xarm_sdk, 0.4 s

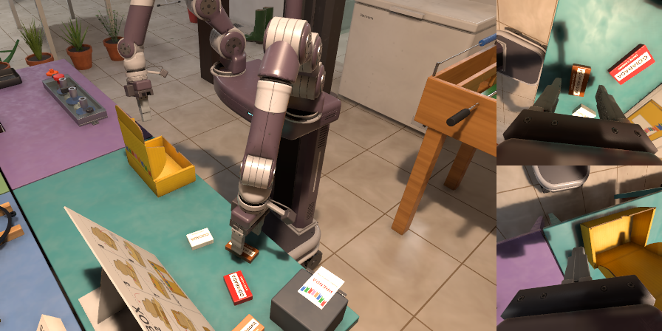R 400 -186 116, 8 33 -94, 0 94 34, 0. L 424 395 61, 3 -11 -99, 96 29 0, 66. Base. Camera 813 880 765, -49 -62 -61, -79 61 2
right.set_servo_cartesian([399.7, -185.5, 116.1, 160.3, 4.1, 178.4])
right.set_gripper_position(0)
left.set_servo_cartesian([424.0, 395.4, 60.6, -179.8, 6.2, 106.7])
left.set_gripper_position(597)
base.move(0.0, 0.0, 0.0)

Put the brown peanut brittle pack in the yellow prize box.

right.set_servo_cartesian([400.8, -184.8, 115.7, 160.4, 4.0, 178.4])
left.set_servo_cartesian([427.4, 389.6, 18.6, -179.8, 6.3, 106.7])
